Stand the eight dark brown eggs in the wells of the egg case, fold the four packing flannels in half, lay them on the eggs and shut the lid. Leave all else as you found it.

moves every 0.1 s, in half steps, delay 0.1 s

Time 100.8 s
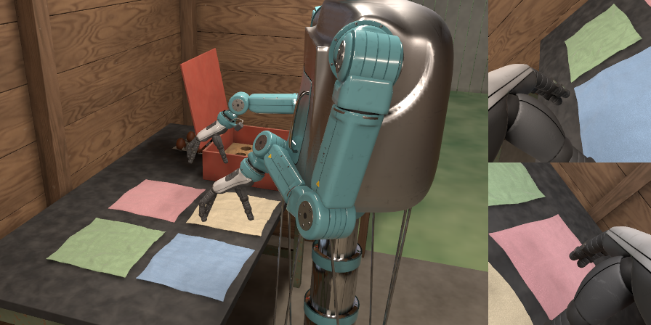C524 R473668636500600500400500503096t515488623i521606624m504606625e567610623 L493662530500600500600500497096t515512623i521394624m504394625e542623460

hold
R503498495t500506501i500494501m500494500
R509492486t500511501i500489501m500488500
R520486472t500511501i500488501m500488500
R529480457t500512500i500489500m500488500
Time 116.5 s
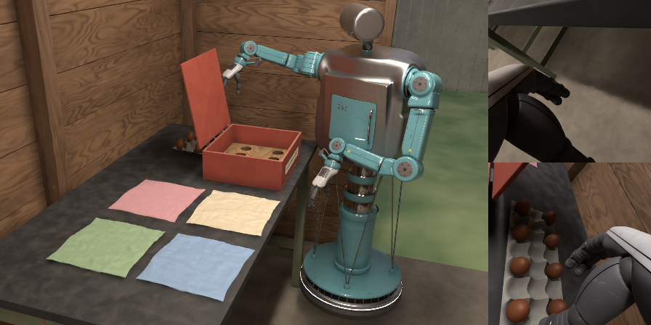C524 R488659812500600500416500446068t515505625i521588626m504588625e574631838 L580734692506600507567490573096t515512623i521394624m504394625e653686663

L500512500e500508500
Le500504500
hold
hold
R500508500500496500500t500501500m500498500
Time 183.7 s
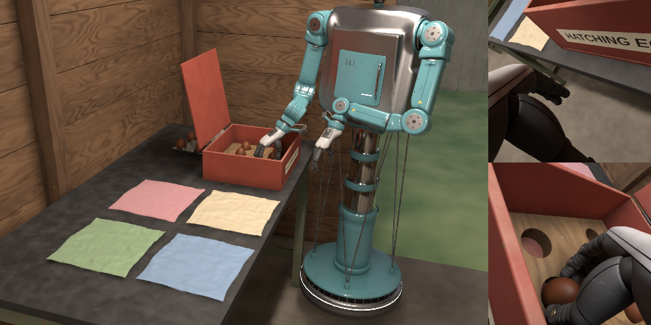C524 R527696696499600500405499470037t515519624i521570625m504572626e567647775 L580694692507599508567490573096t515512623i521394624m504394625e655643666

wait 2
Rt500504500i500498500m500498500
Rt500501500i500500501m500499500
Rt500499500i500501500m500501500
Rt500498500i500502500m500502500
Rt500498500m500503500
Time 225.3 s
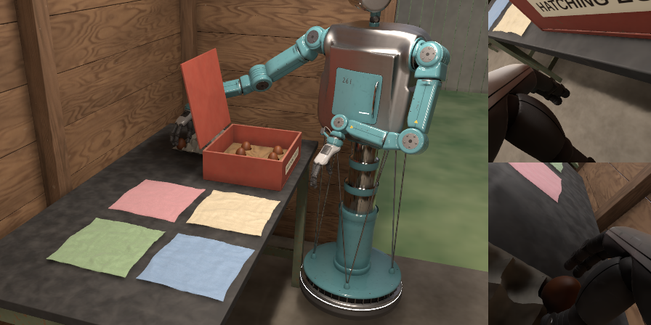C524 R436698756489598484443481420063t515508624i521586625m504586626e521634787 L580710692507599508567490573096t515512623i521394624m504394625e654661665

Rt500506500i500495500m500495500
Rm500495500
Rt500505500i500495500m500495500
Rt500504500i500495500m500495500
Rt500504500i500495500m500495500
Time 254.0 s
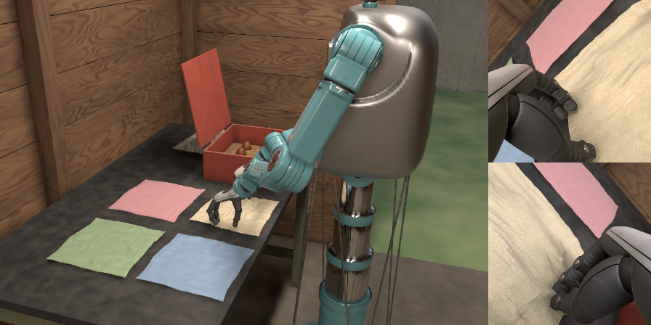C524 R504705643500600500402500522000t515532624i521545624m503547625e593634661 L490703595499600500592501461049t516484625i522419626m504421626e530625520

L508502500
L506500499
hold
hold
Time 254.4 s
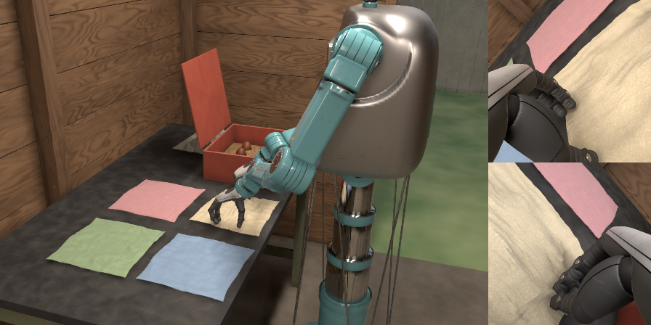C524 R504705643500600500402500522000t515532624i521545624m503547625e593634661 L492703594498600501592502461058t515490624i521417626m504417626e531625519

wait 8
L500502500500500502500
L500506500
L502508500
L502510500
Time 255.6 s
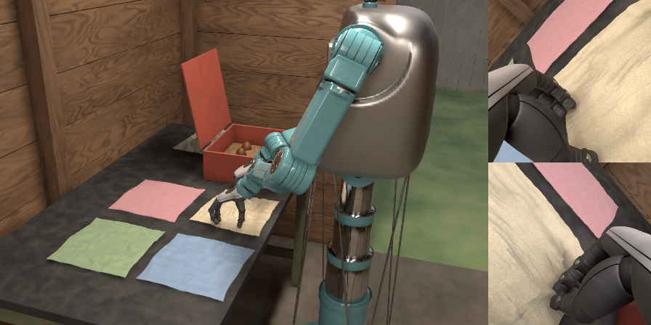C524 R504705643500600500402500522000t515532624i521545624m503547625e593634661 L492704594498600501592503461058t515490624i521417626m504417626e531626519

L500510500
L500510500
L500508502
L500510500t501499500
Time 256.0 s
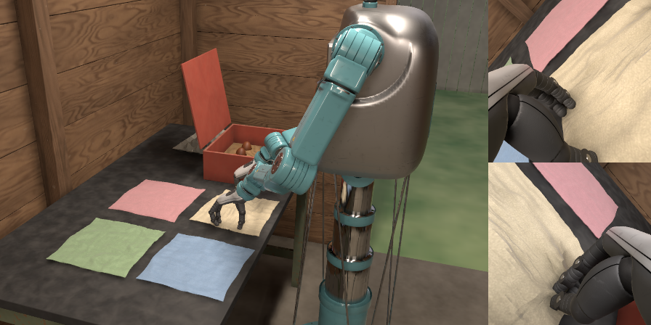C524 R504705643500600500402500522000t515532624i521545624m503547625e593634661 L492705595498600501592503461059t514490624i521417626m504417626e532626520

hold
hold
Lt502496501i500502500m500503500
Lt502490500i500508500m500509500
Lt502487500i500512500m500512500
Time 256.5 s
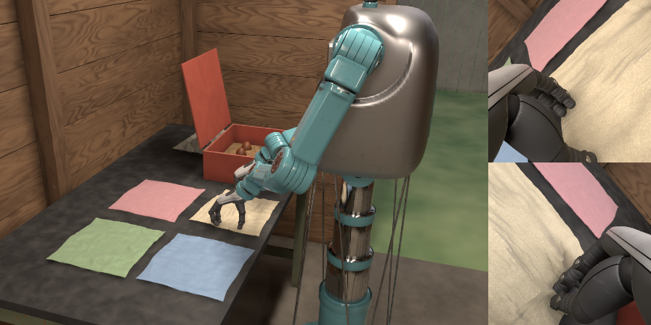C524 R504705643500600500402500522000t515532624i521545624m503547625e593634661 L492705595498600501592502461059t514491624i521417626m504417625e532626521

Lt502493500i500512500m500512500
L500510498502498502500t502492500i500503499m500502499
Lt503477497i499510497m500506498
Lt504464493i499517495m500509497
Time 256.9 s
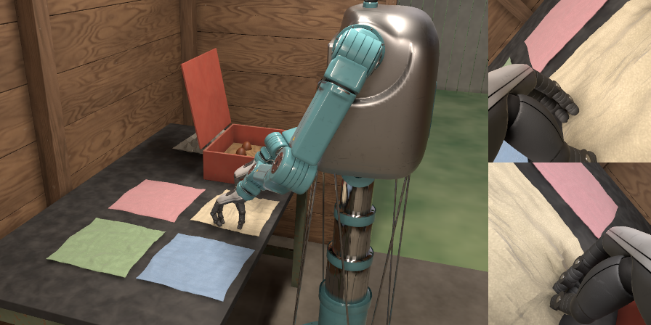C524 R504705643500600500402500522000t515532624i521545624m503547625e593634661 L492705595498600501592502462047t513490624i521429626m504427626e532626521

Lt505462491i499518495m500510497
Lt505464490i500514496m500509498
Li500510497m501509498
Lt498518507i501487505m500495504
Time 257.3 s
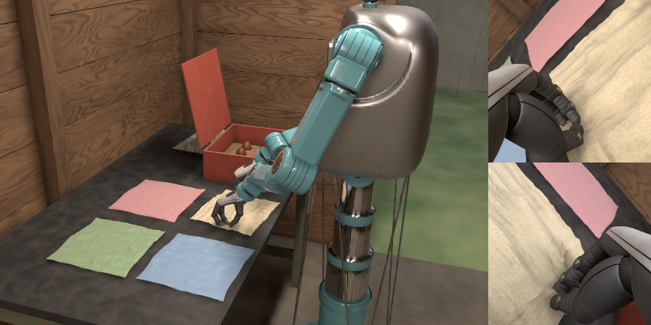C524 R504705643500600500402500522000t515532624i521545624m503547625e593634661 L492706595498600501592503462000t517456618i520446621m504437622e532626521

Lm500492504
Lt499517506i500486504m500490505
R498500500 L498504500t500512503i500489503m500491504
Lt500512503i500491502m500492503
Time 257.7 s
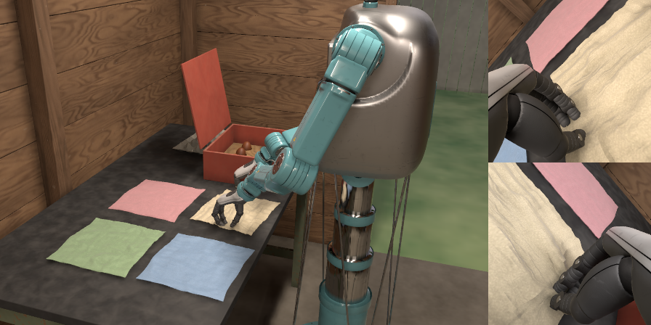C524 R504705643500600500402500522000t515532624i521545624m503547625e593634661 L492706595497600501592503462014t515465623i521437624m504435624e532626521

L500506498t500513502i500492501
Lt500513502i500493501m499493502
Lt500513501
Lt500513501m499494501
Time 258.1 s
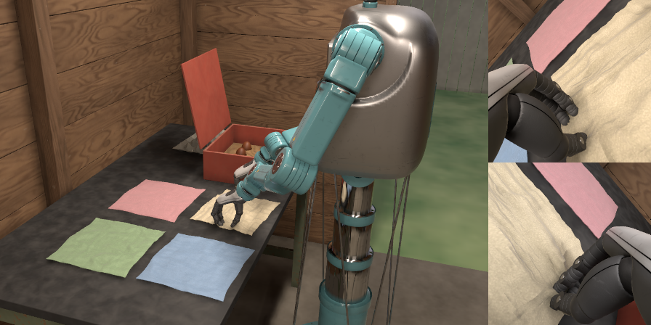C524 R504705643500600500402500522000t515532624i521545624m503547625e593634661 L491706595497600501592504462023t515469624i521429626m504433626e532626521

Lt500514502i500498500
Li500499500
Lt501514502i500498500m500494501
L505506497t501520500i500495499m500489500
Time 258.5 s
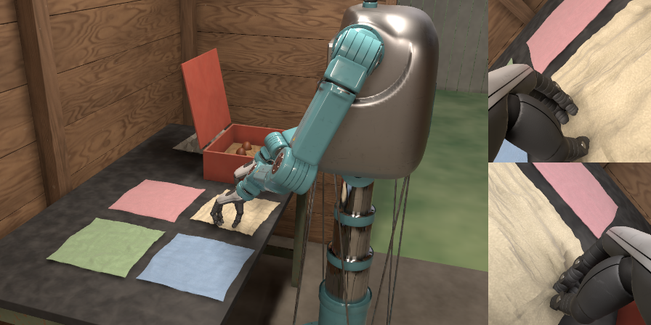C524 R504705643500600500402500522000t515532624i521545624m503547625e593634661 L491705595497600501592504462030t515474624i521428626m504429626e532626521

L505504497t501527499i500490499m501482499
L505500497t501534497i500483499m501477498
L503494496t501535495i500483500m501484499
L500490498t501529493i500485500m500490499
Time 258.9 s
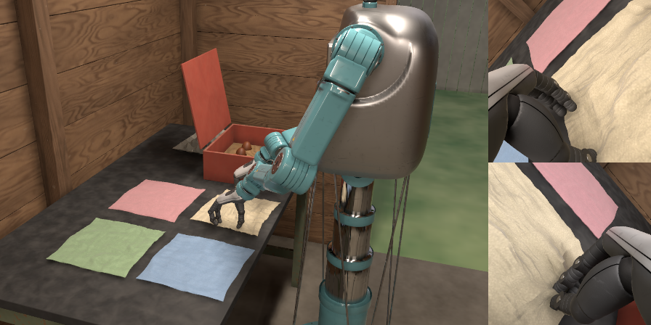C524 R504705643500600500402500522000t515532624i521545624m503547625e593634661 L492705595497600501592503462065t516495624i521419625m504412625e532626521

L498490502t500502500m500497500
L496492501t499488504
L494496501498500498500m500501501
L494498501t499490502
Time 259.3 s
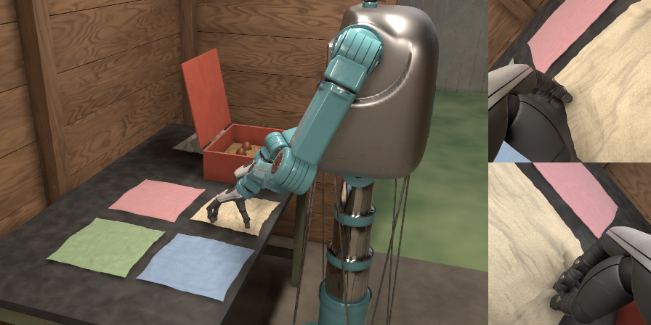C524 R504705643500600500402500522000t515532624i521545624m503547625e593634661 L491703595497600501592503462094t516512622i521404625m504403625e532626520

L493498503t500496501
L493500503
L493500503498502498500
hold
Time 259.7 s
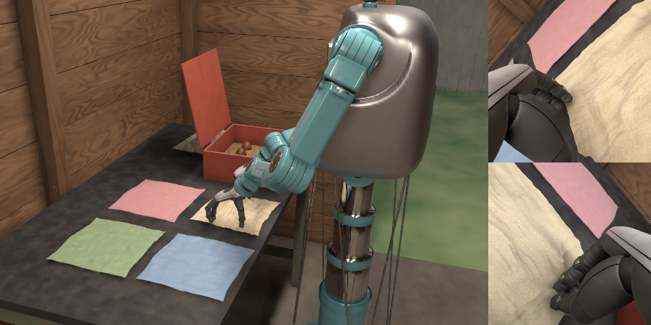C524 R504705643500600500402500522000t515532624i521545624m503547625e593634661 L490703595498600500593502462084t515503624i521404625m504404626e531625520

L498500502
hold
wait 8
L500502500
L500504500
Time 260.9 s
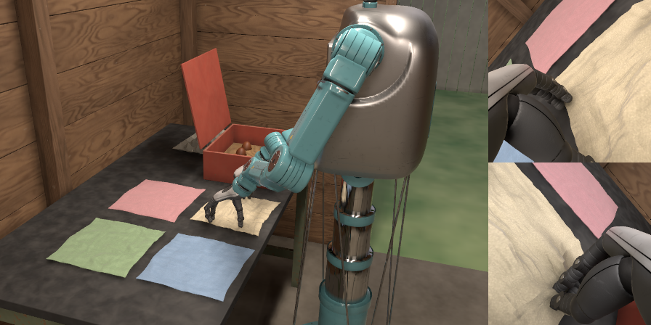C524 R504705643500600500402500522000t515532624i521545624m503547625e593634661 L489703595499600500592500461084t515503624i521404625m504404626e530625521

L500506500
L500510502
L500512502502498500500
L500510502
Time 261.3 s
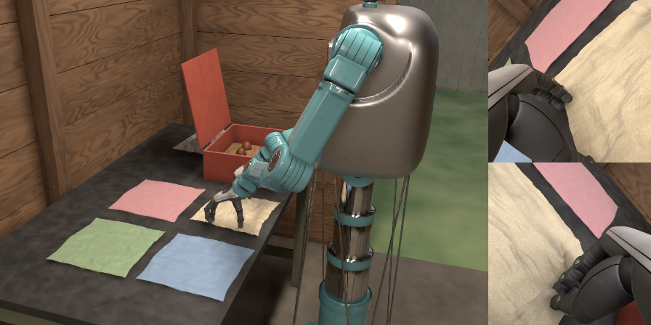C524 R504705643500600500402500522000t515532624i521545624m503547625e593634661 L489704595499600500592500461084t515503624i521404625m504404626e530625522

L498508500
L498506500
L500506498t500499500m500499500
L500506498
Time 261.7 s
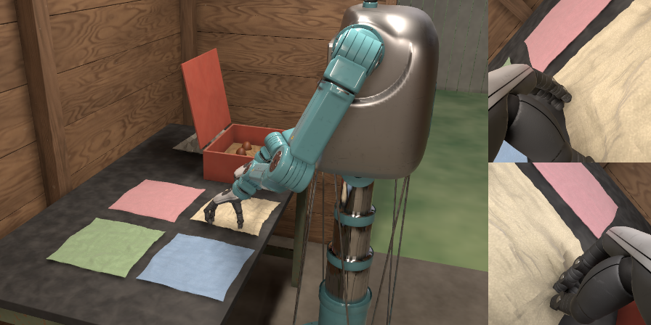C524 R504705643500600500402500522000t515532624i521545624m503547625e593634661 L489706596499600501593501462085t515504624i521404625m504405625e531626522

Lt500498500m500498500
hold
Lt500495500i500503500m500502500
Lt500490500i500509500m500509500
Lt500486500i500513500m500512500
Lt500486500i500512500m500512500
Lt500486500i500512500m500512500
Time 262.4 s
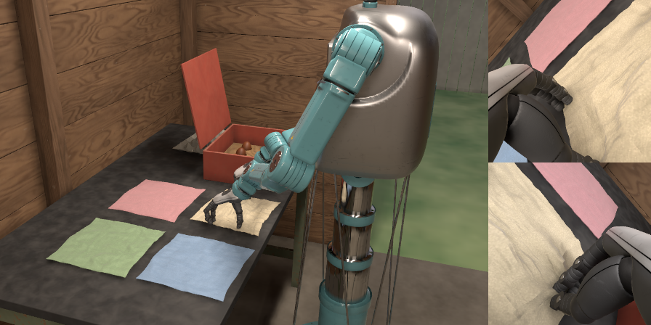C524 R504705643500600500402500522000t515532624i521545624m503547625e593634661 L489706596499600501593501462074t515499624i521412625m504408625e531626522

Lt500487500i500505500m500512500
Lt500500501i500505500m500505500
Li500504500m500505500
Lt501493500m500502500
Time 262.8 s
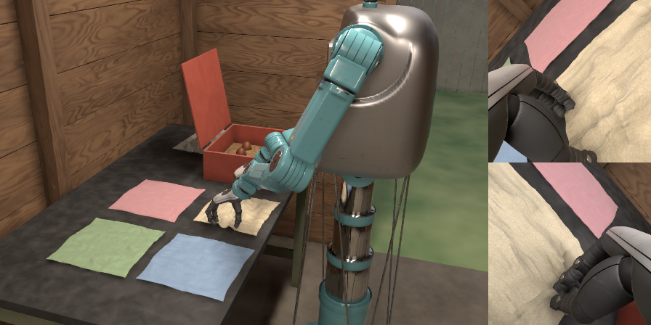C524 R504705643500600500402500522000t515532624i521545624m503547625e593634661 L489705596499600501593501462056t515491624i521420625m504420625e531626522

Lt501480498i500511499m500505499
Lt503467494i500518496m500509498
Lt503463491i499522495m500512497
Lt503473493m500511498
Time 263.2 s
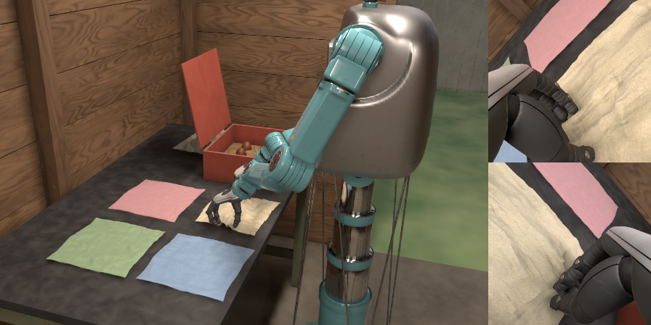C524 R504705643500600500402500522000t515532624i521545624m503547625e593634661 L489706596500600501593501462038t515480624i521430624m504425624e531626522

Lt500494499i500505500m500508500
Lt499505503i501500501
Lt499508503i501499501m500502501
Lt499508503i500499501m500502501
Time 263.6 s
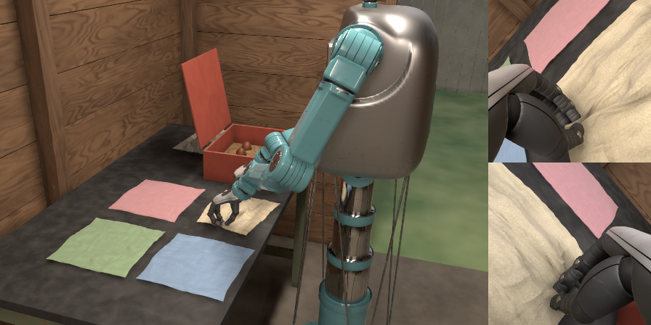C524 R504705643500600500402500522000t515532624i521545624m503547625e593634661 L489706596499600501593501462006t517459620i521442623m504435623e531626523

Lt499507503i500498502
Lt499505502m500501501
hold
hold
Lt500504501m500501500
hold
Li500497501
hold
Lt500504501
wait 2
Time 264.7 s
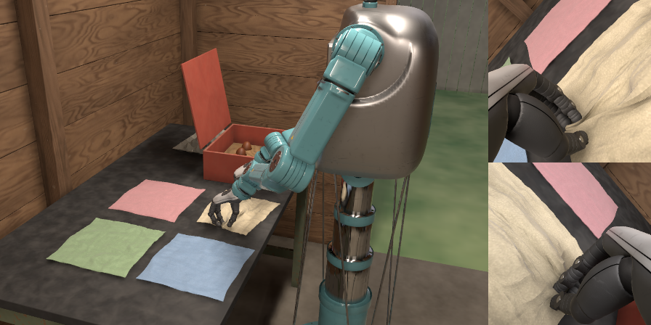C524 R504705643500600500402500522000t515532624i521545624m503547625e593634661 L489706596499600501593501462013t515467623i521441624m504437625e531626522

Lt500497500i500502500m500503500
Lt501486495i500509497m500507498
Lt503475490i499516494m500511497
Lt503474488i499517492m500510496
Lt503479490i499517493
Lt503478490i500518492m501508497
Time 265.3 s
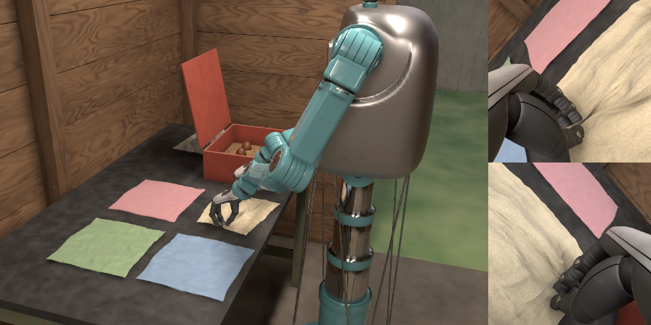C524 R504705643500600500402500522000t515532624i521545624m503547625e593634661 L489706596499600501593501462001t515459621i520444624m504443624e531626522

hold
Lt503477490i498519492m501509497
Lt502477489i493516493m500509496
Lt503477489i493516493
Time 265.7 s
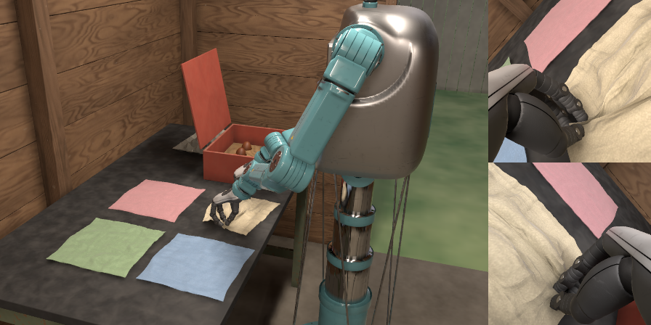C524 R504705643500600500402500522000t515532624i521545624m503547625e593634661 L489706596499600501593501462000t516458621i526447623m505444624e531626522

Lt505477489i496518492m500509497
Lm500510496
Lt504476488i492515493
Lt505475488i493516492m501509496
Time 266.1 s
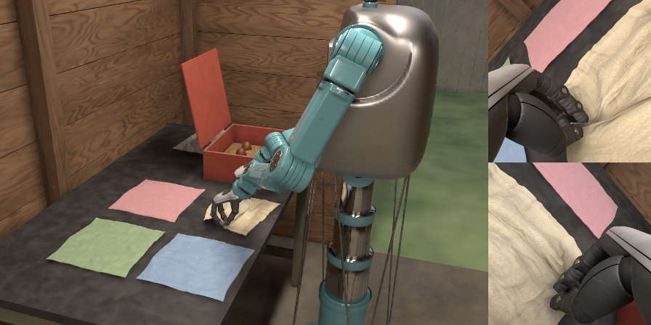C524 R504705643500600500402500522000t515532624i521545624m503547625e593634661 L489705596499600501593501462000t514458621i527449624m504446624e531626523

Li494517492
Li497519491
Lt506475488i498520490m501509496
hold
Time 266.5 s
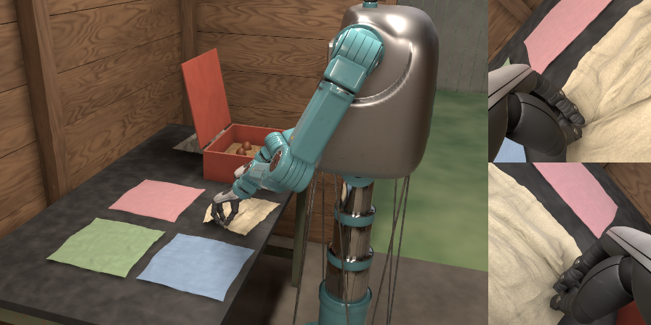C524 R504705643500600500402500522000t515532624i521545624m503547625e593634661 L489705596499600501593501462000t513457622i522447625m504447623e531626523

Li498520490
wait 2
R500498500 L497506493t506474487
R500496500 L497502493m500510496
R500492500 L497498493
R500490500 L499496496i498521490
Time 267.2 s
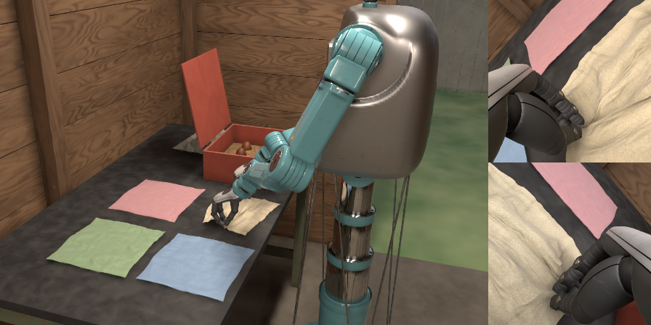C524 R504704643500600500402500522000t515532624i521545624m503547625e594634661 L489705596499600501593501462000t512457622i521447625m505447624e531626522

R500490500 L498492498
R500488502 L498490498t507474487
R500488502 L500486500i498520490m500508496
R500486500 L500484500
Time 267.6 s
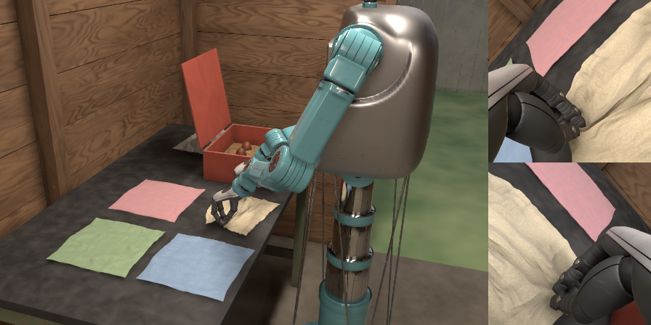C524 R504702643500600500402500522000t515532624i521545624m503547625e594634662 L489703596499600501593501462000t512454621i522450624m505449624e530625521

R500482500 L500482500t507476488
R500480500 L500480500i498520490
R500480500 L500480500
R500480500 L500480500m501510495
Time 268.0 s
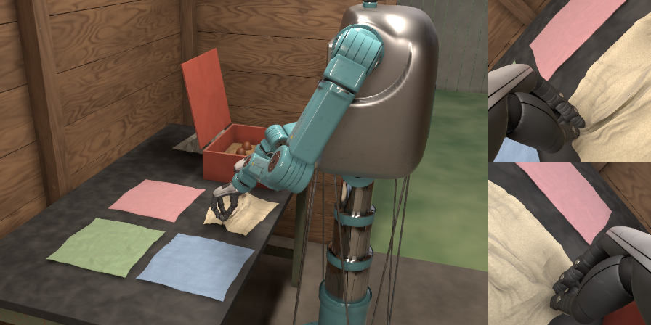C524 R504698643500600500402500522000t515532624i521545624m503547625e595634663 L489699596499600501592501462000t511454621i521450625m504448625e530625520

R500480500 L500480500t508475487e489492494
R498484500 L500484502
R498490500 L498490500
L500496500m499511494
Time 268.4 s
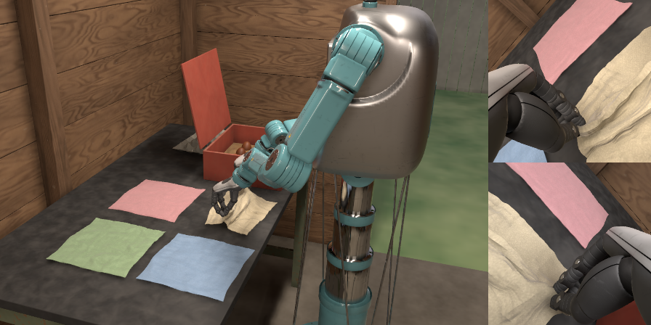C524 R504694643500600500402500522000t515532624i521545624m503547625e596633663 L489695596499600501592501462000t512454622i522450625m506448625e528624518

hold
Rt504534485
Li497520489
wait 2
R500496500 L500496500
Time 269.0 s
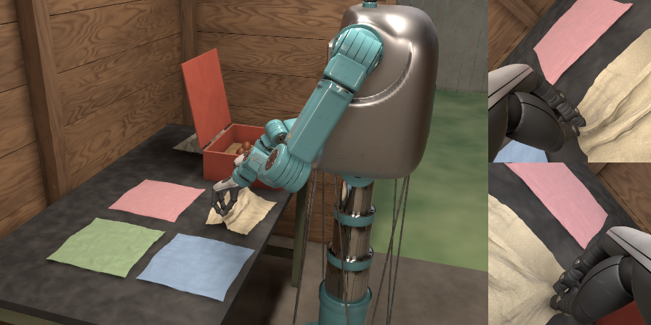C524 R504694643500600500402500522000t515532624i521545624m503547625e595633663 L489695596499600501592501462000t512454621i522451625m503449625e528623518

R498490502 L498490500
R495480503 L494478501
R493470503 L491470502
R491464502 L491464504
